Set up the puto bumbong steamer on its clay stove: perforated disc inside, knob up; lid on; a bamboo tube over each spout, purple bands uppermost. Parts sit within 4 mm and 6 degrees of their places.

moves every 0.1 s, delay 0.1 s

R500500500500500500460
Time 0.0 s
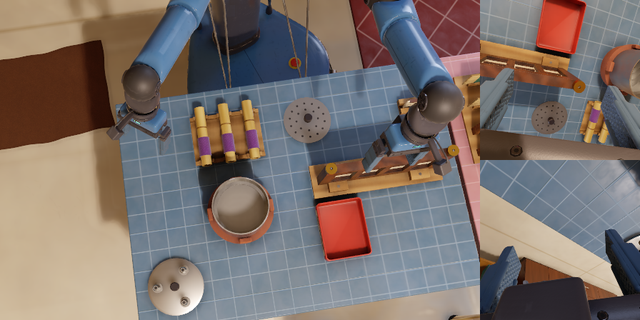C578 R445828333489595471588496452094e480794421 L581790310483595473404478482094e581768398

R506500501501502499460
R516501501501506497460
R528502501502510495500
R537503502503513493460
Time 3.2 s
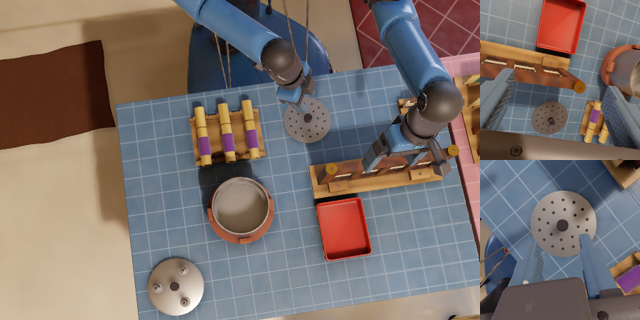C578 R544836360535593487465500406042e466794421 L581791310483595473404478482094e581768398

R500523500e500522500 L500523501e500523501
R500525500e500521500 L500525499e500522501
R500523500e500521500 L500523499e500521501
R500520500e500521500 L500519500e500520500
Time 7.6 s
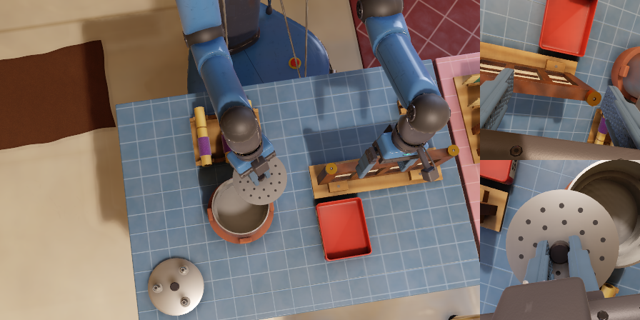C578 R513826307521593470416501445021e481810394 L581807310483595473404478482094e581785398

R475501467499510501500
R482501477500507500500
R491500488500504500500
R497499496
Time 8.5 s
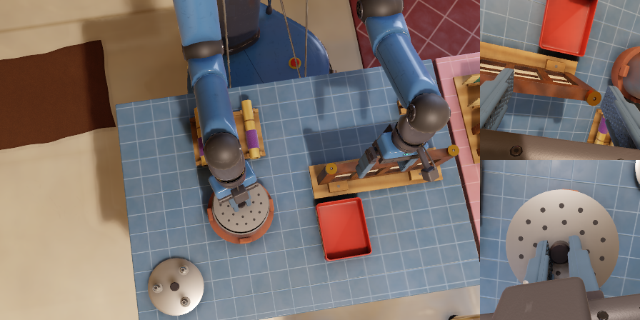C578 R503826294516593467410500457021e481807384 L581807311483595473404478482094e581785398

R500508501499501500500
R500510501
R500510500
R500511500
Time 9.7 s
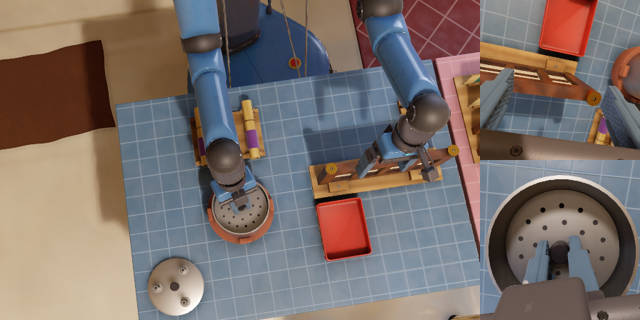C578 R503842294515593466409500458021e480809390 L581807310483595473404478482094e581785398

R499500500500500500514
hold
R500500500
hold
hold
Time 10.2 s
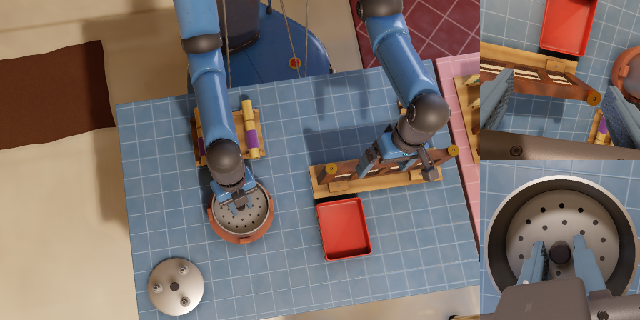C578 R503842294515593466409500458034e480809390 L581807310483595473404478482094e581785398

hold
R500492501
R499480501500501500500
R492472495499505500500
R481471484498509500500
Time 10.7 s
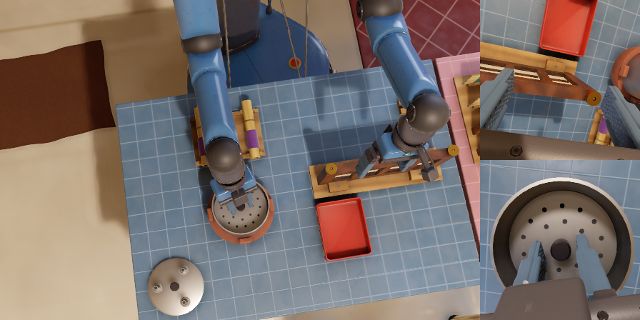C578 R503838294515593466409500459035e480809389 L581807310483595473404478482094e581785398

R471481474498511500500
R465498467498513500500
R464512464497513499500
R465518463497512499500
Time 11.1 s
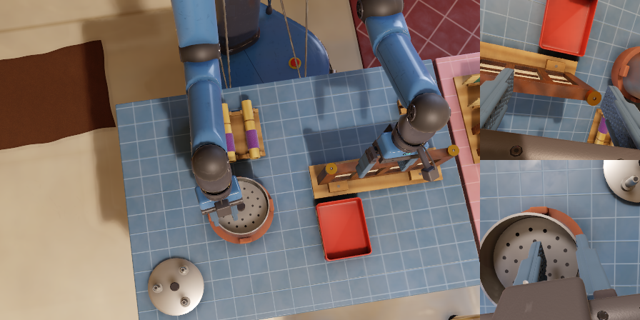C578 R491831284509592461403499474035e479806381 L581807311483595473404478482094e581785398

R465521464497512500500
R466522465497512500500
R466522466497511500500
R466522466497511500500
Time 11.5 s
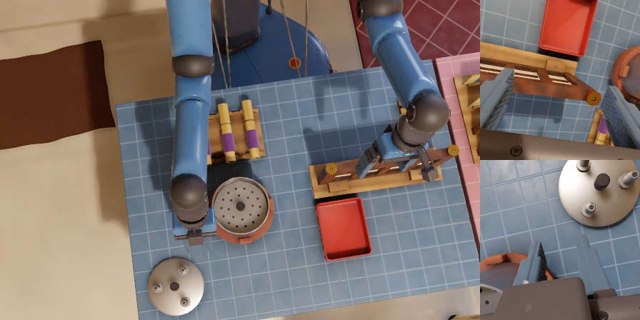C578 R476840268503590457400500492035e476802372 L581807310483595473404478482094e581785398

R470520469497510500500
R477515476497508500500
R485509486498506500500
R494503495
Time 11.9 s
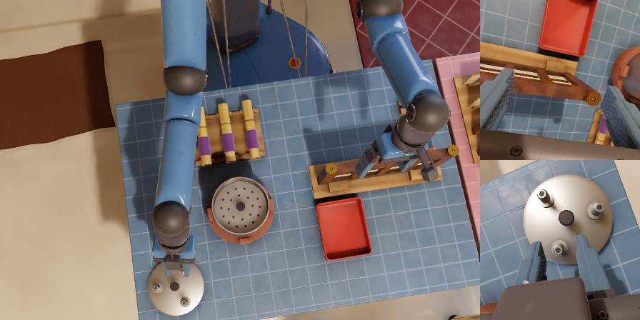C578 R463848255497588453400500507035e472797362 L581807310483595473404478482094e581785398

hold
hold
hold
R500510495
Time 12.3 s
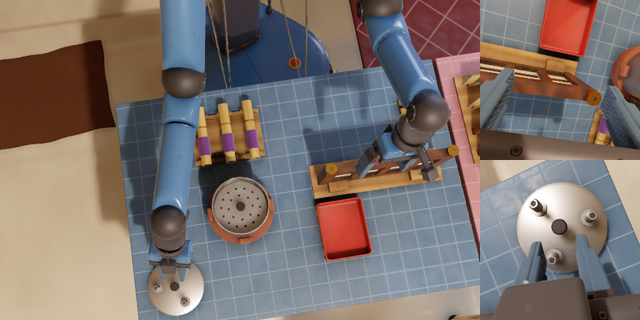C578 R461849253496588453400500509035e471796361 L581807311483595473404478482094e581785398

R500520489
R500524487
R499524487
R499521489
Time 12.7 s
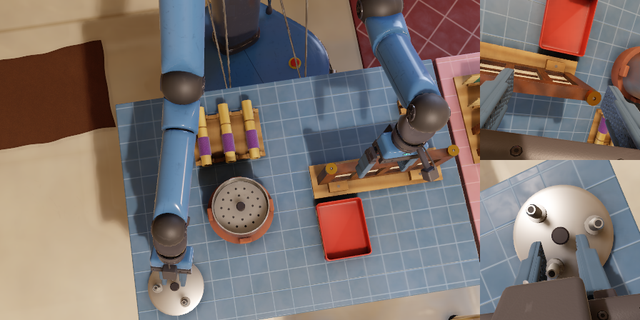C578 R461856249496588453400500509035e471792356 L581807310483595473404478482094e581785398

R499516492
R500508496
R500502499
hold
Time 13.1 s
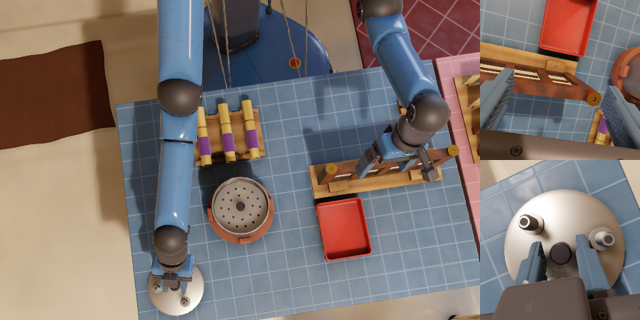C578 R461863246496588453400500509035e470786349 L581807310483595473404478482094e581785398

hold
hold
hold
R500500500500500500465
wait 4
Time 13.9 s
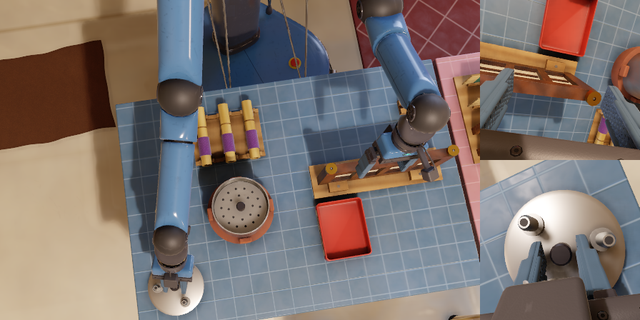C578 R461864246496588453400500509035e470786349 L581807310483595473404478482094e581785398

hold
hold
hold
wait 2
R500493501
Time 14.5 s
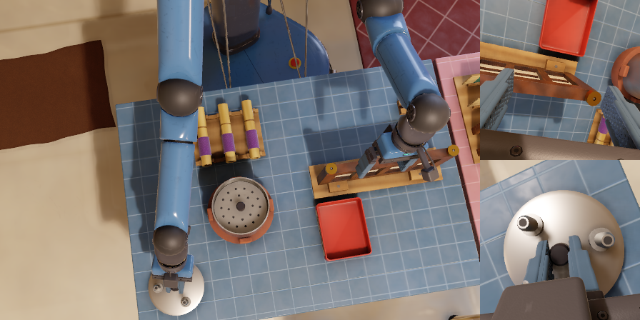C578 R461864246496588453400500509021e470786349 L581807310483595473404478482094e581785398

R500482501
R503469503500502500500
R507459508500505500500
R512456515500507500500
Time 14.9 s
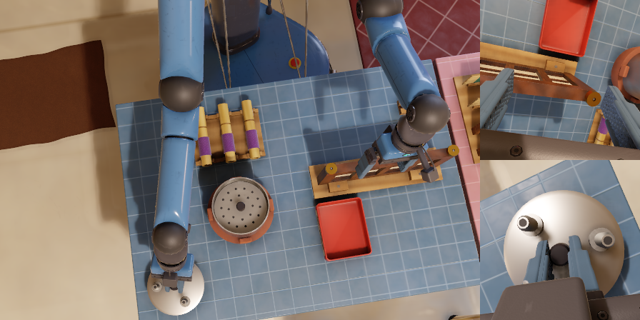C578 R462854247495588453401500511021e471789352 L581807310483595473404478482094e581785398

R516456520500508500500
R519459523500509500500
R521462525500510500500
R523466527500510500500
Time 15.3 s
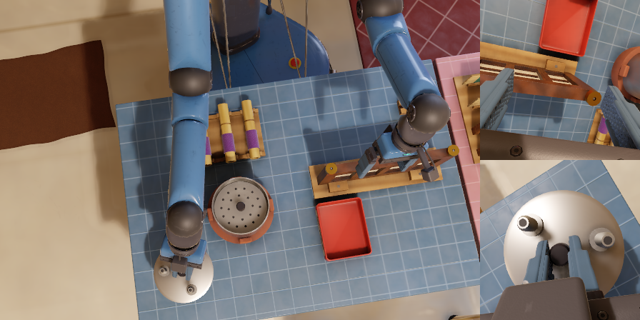C578 R469836256489588454403500524021e475796361 L581807310483595473404478482094e581785398

R525469529500510500500
R527474532500510500500
R530481535500510500500
R532489537500509500500
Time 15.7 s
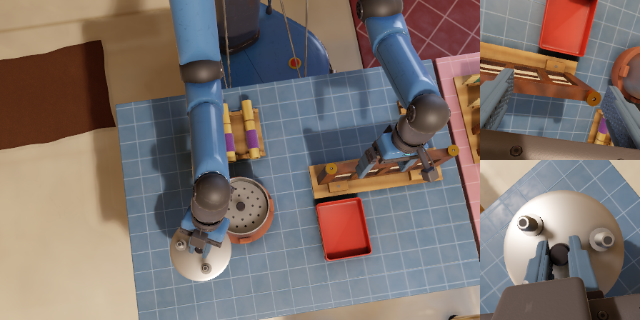C578 R480823269482588456408500538021e481800368 L581807310483595473404478482094e581785398

R532496537500507500500
R532501537500506500500
R531505536500505500500
R527506531500504500500
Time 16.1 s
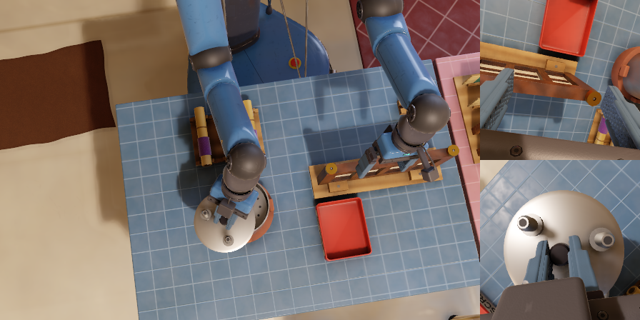C578 R494822285478588458412500548021e486804378 L581807310483595473404478482094e581785398

R520505523
R512503514501501500500
R505501506
hold
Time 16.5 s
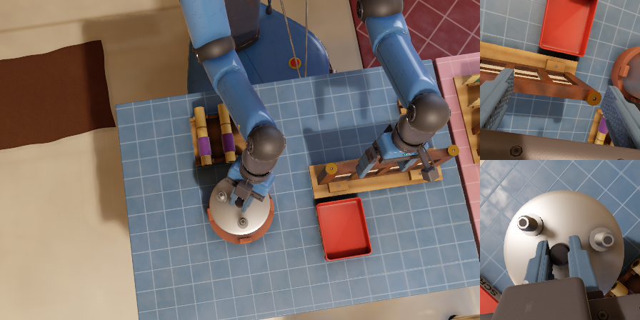C578 R502824294476588459414500550021e488807384 L581807311483595473404478482094e581785398

hold
hold
R500503500
R500507500
R500508501
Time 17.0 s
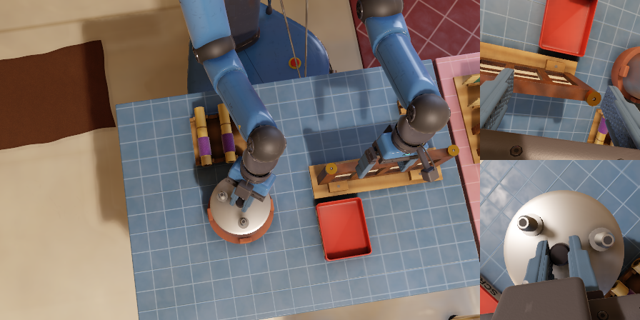C578 R502825294477588459414500550021e488807385 L581807310483595473404478482094e581785398

R500509501
R500509500
R500508500
R500504501
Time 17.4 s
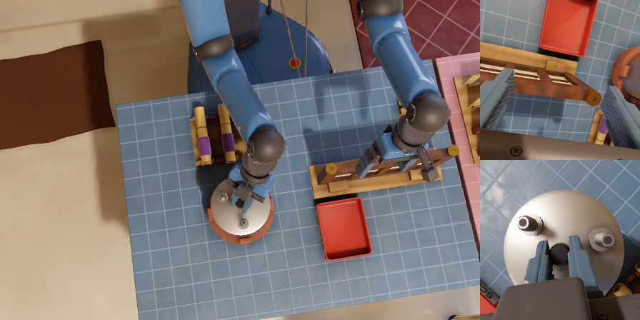C578 R502830294476588459414500550021e487807386 L581807310483595473404478482094e581785398

hold
hold
hold
R500500500500501500520
hold
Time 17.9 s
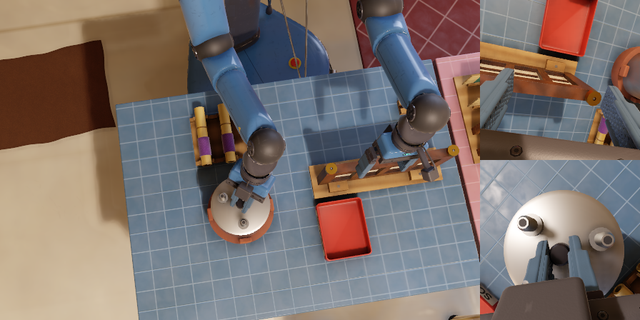C578 R502831294476588459414500550021e487807386 L581807310483595473404478482094e581785398

hold
hold
hold
hold
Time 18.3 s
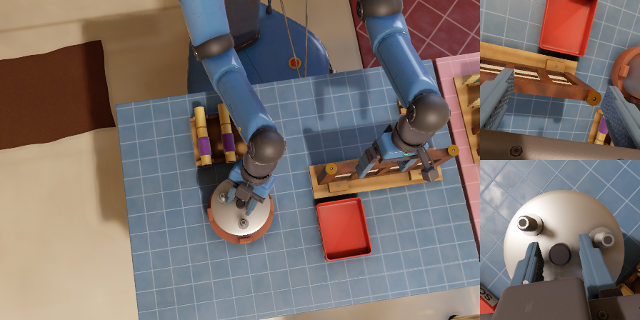C578 R502831294476588460414500551041e487807386 L581807310483595473404478482094e581785398

R501493502500499500500
R503481505501498500500
R503474513503494499500
R502474523506490499500
R499486532508487499500
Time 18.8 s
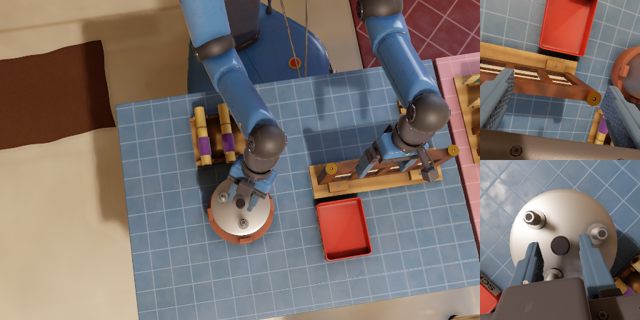C578 R503824296479589460412500547041e487807386 L581807310483595473404478482094e581785398

R496505537509485498500
R493522539510484498500
R492531539510484499500
R491536539509484499500
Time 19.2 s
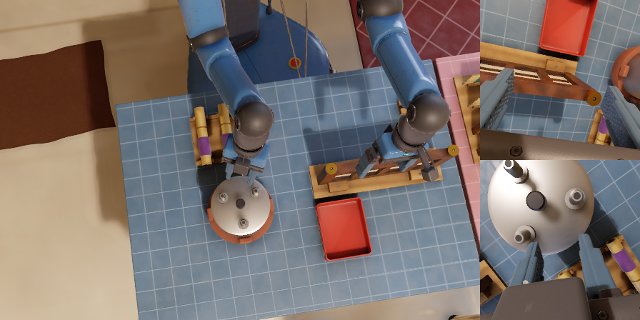C578 R502825312489594468404497526041e483810394 L581807310483595473404478482094e581785398

R491539538509485498500
R491539538509485498500
R491538537509485498500
R492533533508487498500
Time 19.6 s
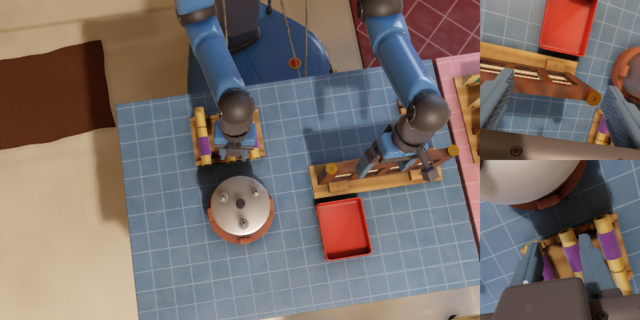C578 R498841328497598480400497502041e476812412 L581807310483595473404478482094e581785398

R493526526506490499500
R495516517504493500500
R498507507
hold
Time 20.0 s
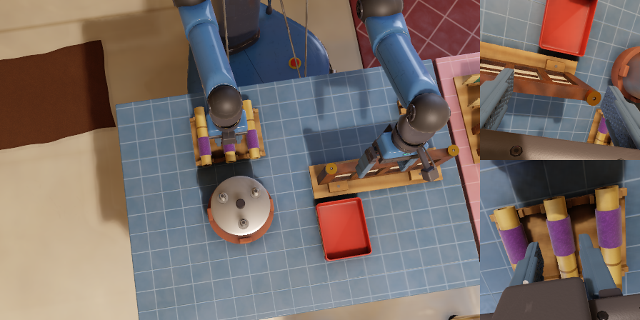C578 R495853340501599489401500486041e473811422 L581807311483595473404478482094e581785398

hold
hold
R500508500
R500518499
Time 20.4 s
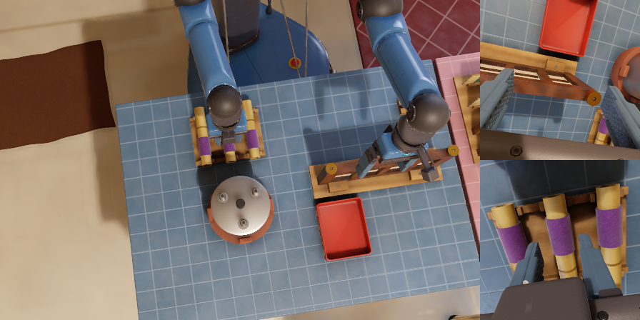C578 R495854340501599489401500485041e473811422 L581807310483595473404478482094e581785398

R500522498
R500522497
R500520497
R500516498
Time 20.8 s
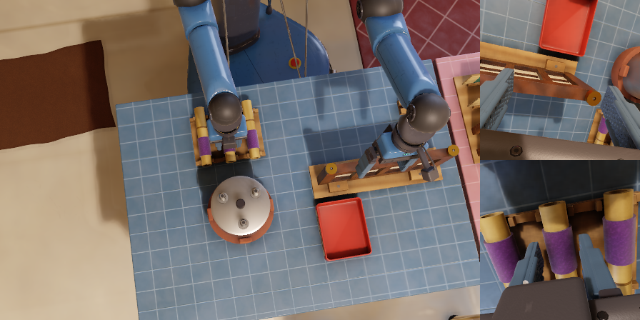C578 R495864339501599490401500485041e473811422 L581807310483595473404478482094e581785398

R500509500
hold
hold
hold
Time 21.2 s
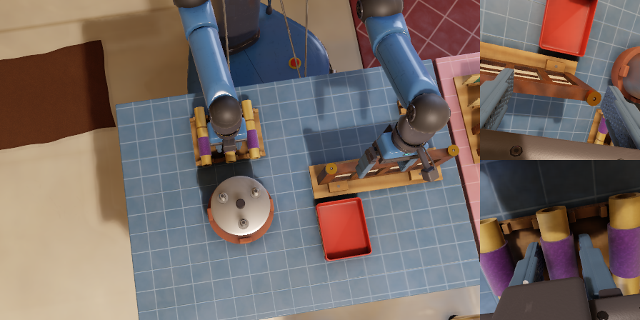C578 R495867339501599489401500485041e473811422 L581807311483595473404478482094e581785398

R500500500500500500460
hold
hold
hold
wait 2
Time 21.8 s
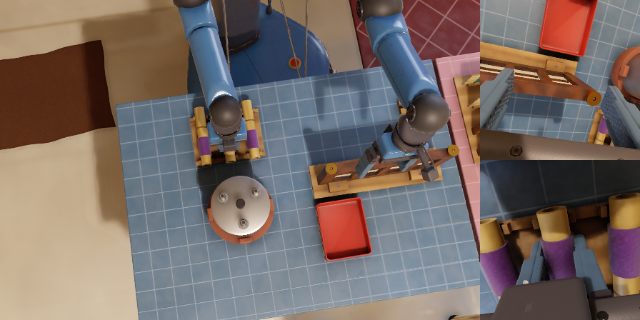C578 R495867339501599489401500485030e473811422 L581807310483595473404478482094e581785398

R500497500
R500487499498501500500
R500474498494503501500
R500462496490504503500
R500454493487505504500
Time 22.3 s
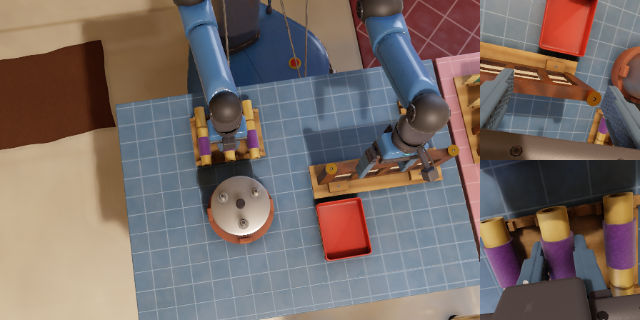C578 R495861338500599485401499488030e473811424 L581807310483595473404478482094e581785398

R500455490486506504500
R501459486485507504500
R501464484484507504500
R501467483483506504500
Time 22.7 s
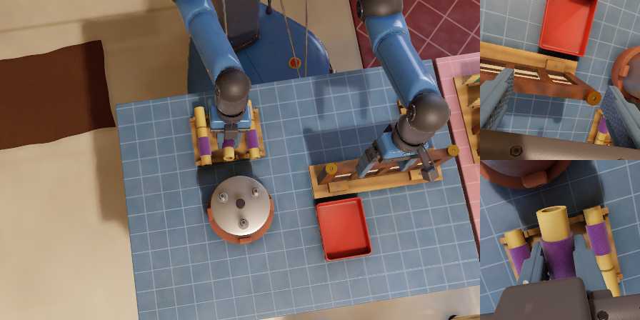C578 R495842334492593465400491498030e471810425 L581807311483595473404478482094e581785398

R501471483483506504500
R502473483484506504500
R502474483484507504500
R501474483484507504500
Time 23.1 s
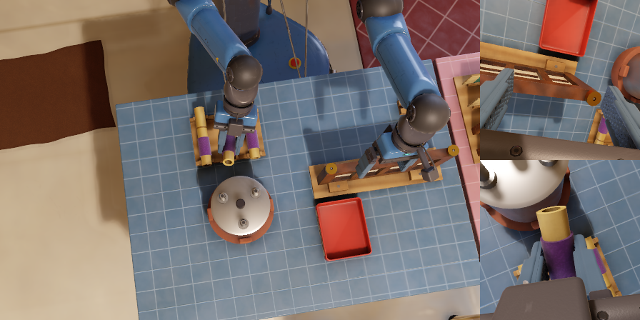C578 R496829327482581444402486510030e469810424 L581807310483595473404478482094e581785398

R501474483484506505500
R502473483483506505500
R502473483483507504500
R501473484484507504500
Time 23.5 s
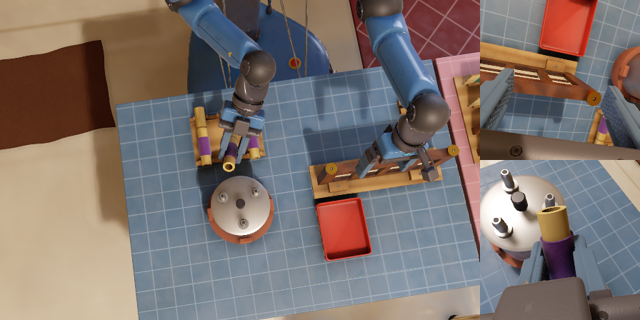C578 R496817319471564429404483524030e470811420 L581807310483595473404478482094e581785398

R501473484484506504500
R502474485484506505500
R502473484484506505500
R502474484484506504500
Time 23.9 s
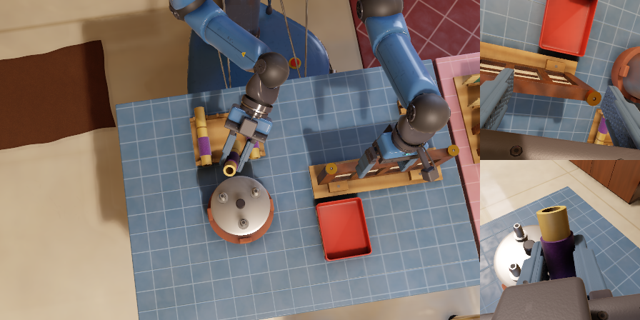C578 R497805312459542419409485538030e473811416 L581807310483595473404478482094e581785398

R503476481483506504500
R503479478483507504500
R505483474484507504500
R506487469484506504500
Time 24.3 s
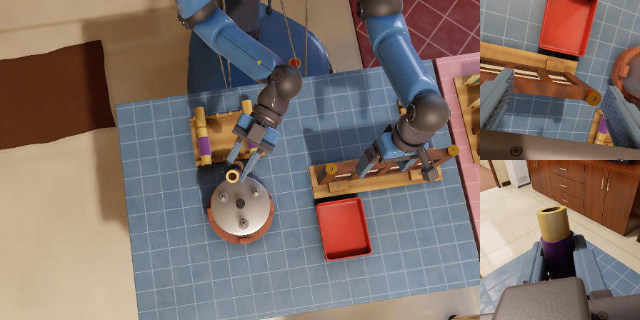C578 R498795303449518416414490550030e478811409 L581807311483595473404478482094e581785398

R507494463485506504500
R509500461486505504500
R508503467490503503500
R505504476494502502500
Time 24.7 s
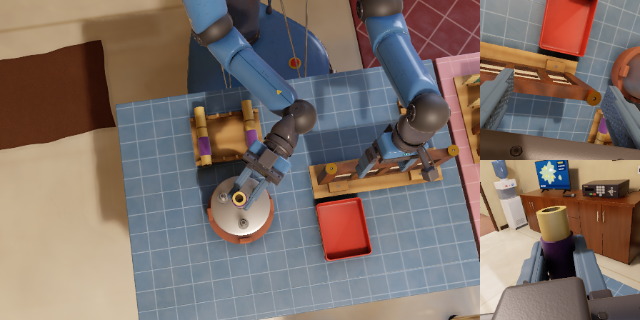C578 R501792288441496420420498560030e488810397 L581807310483595473404478482094e581785398

R502503488497501501500
hold
hold
hold
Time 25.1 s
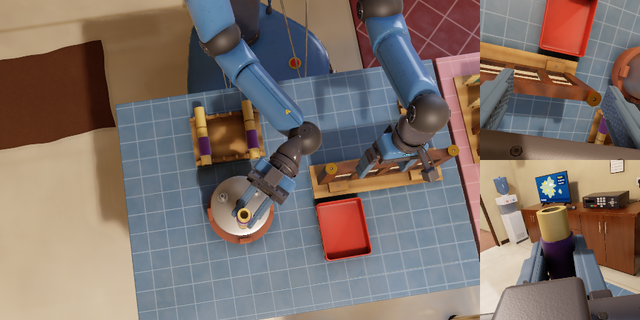C578 R503793281439489421421500561030e491808391 L581807310483595473404478482094e581785398

R500504501
R500508500
R500510500
R500510501
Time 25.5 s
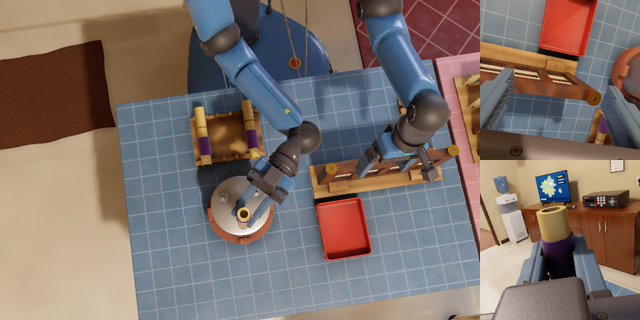C578 R503795281439490421421500561030e491808392 L581807310483595473404478482094e581785398

R500512501
R500513500
R500513500
R500512500
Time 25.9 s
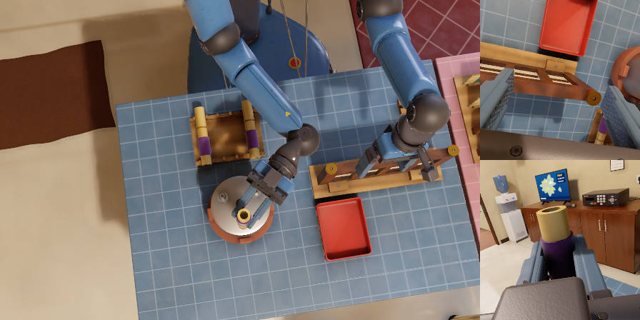C578 R503800281439490421421500561030e491808392 L581807311483595473404478482094e581785398

R500508500
hold
R500500501500500499500
hold
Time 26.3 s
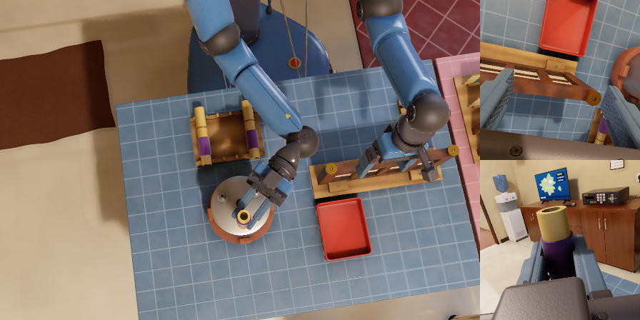C578 R503804281439489421421500561030e491808392 L581807310483595473404478482094e581785398

R500500500500500500511
hold
hold
hold
hold
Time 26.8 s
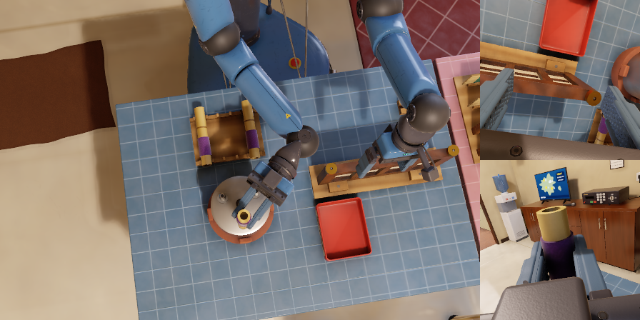C578 R503804281439490421421500561030e491808392 L581807311483595473404478482094e581785398

hold
R501500502
R508500511502499499500
R514501521505498499500
